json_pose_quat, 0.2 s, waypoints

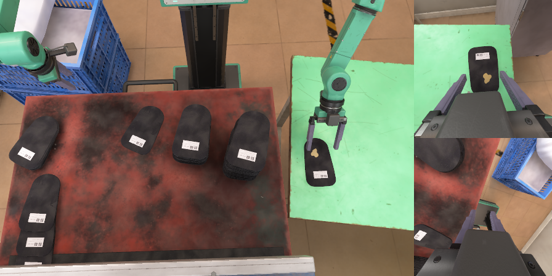R 302 -404 240, -21 1 -98, -95 -24 21, 34. L 478 373 55, 64 -1 -77, 0 -100 1, 80. Camera 754 -3 1003, -32 -1 -95, 3 100 -2
{"right": {"position": [0.302, -0.404, 0.240], "rotation": [0.063, 0.783, -0.612, -0.087], "gripper": 0.034}, "left": {"position": [0.478, 0.373, 0.055], "rotation": [0.004, 0.940, 0.001, 0.341], "gripper": 0.080}}

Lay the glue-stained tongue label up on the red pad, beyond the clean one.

{"right": {"position": [0.303, -0.404, 0.240]}, "left": {"position": [0.495, 0.366, 0.039], "rotation": [-0.005, 0.940, -0.003, 0.342]}}
